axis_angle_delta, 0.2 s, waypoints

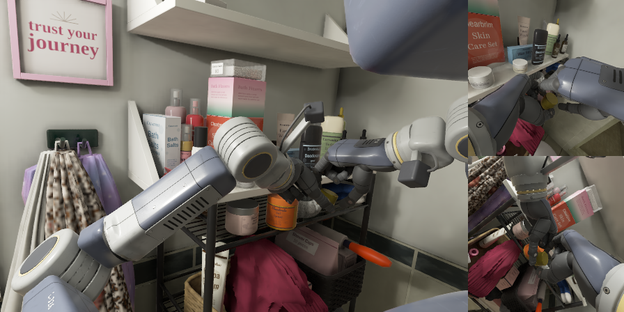R 432 -111 1528, 50 -1 -86, 67 63 39, 23, tips 14 20 125, 15 73 125, 7 43 74, -10 41 65, -21 39 59. L 438 -102 1510, -3 -76 -65, -98 14 -12, 14, tips 16 -27 124, 15 -67 125, 6 -45 63, -10 -43 56, -22 -42 50. Camera -29 164 1681, 96 -19 -19, -18 -98 6

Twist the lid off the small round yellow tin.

right position: 0.1 0.3 -0.1; rotation: -0.89 0.42 0.15 6.6; gripper: 1.1; thumb: 0.1 0.9 0.0; index: 0.0 -0.7 0.0; middle: 0.0 0.0 0.0; ring: 0.0 0.0 0.0; little: 0.0 0.0 0.1
left position: -0.1 0.0 0.0; rotation: 0.02 -0.96 0.29 0.2; gripper: 0.0; thumb: 0.3 -3.3 -1.3; index: 0.6 3.3 -1.4; middle: 0.0 0.1 0.1; ring: 0.0 0.0 0.0; little: 0.1 0.1 0.1
